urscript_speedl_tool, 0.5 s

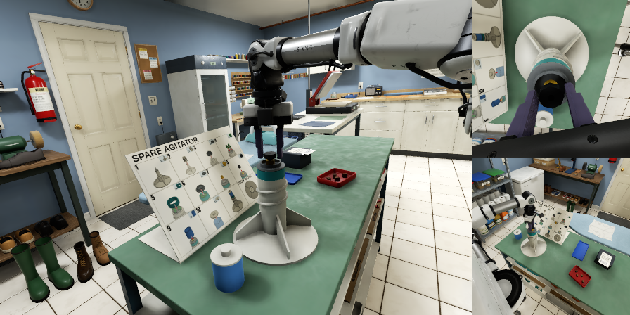R 70 164 560, -1 100 0, 95 1 -31, 37. Base. Camera 403, -3 29 96, 100 9 0

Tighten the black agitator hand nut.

speedl(in_tool([0.001, 0.000, 0.000, 0.00, -0.01, -2.23]), a=5)
rq_move(169)
set_base([0.000, 0.000, 0.000])
